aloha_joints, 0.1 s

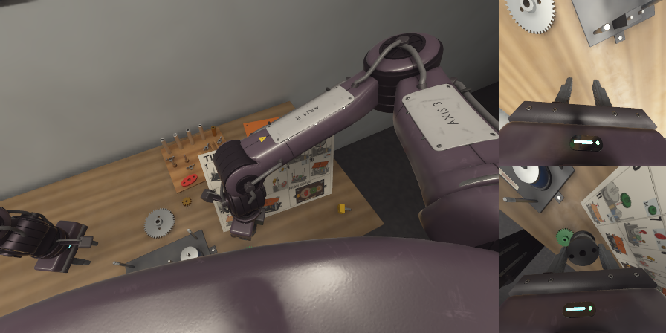R joints 86 15 -113 120 -71 -15 125, 282 -30 1016, 0 -1 -100, 93 -37 0, 58. L joints 74 91 -111 114 -54 -14 3, 295 416 962, 0 0 -100, -97 26 0, 39. Torso joints 921. Base. Head -10 60. Camera 121 -9 1615, 49 -9 -87, -17 -98 0
[1.283, 1.582, -1.943, 1.983, -0.948, -0.247, 0.059, 0.35, 1.503, 0.266, -1.971, 2.096, -1.243, -0.261, 2.178, 0.52, 0.921, 0.000, 0.000, 0.000, -0.174, 1.047]

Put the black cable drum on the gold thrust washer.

[1.285, 1.583, -1.942, 1.988, -0.952, -0.248, 0.063, 0.35, 1.568, 0.112, -1.933, 2.009, -1.240, -0.154, 2.363, 0.43, 0.920, 0.000, 0.000, 0.000, -0.174, 1.047]
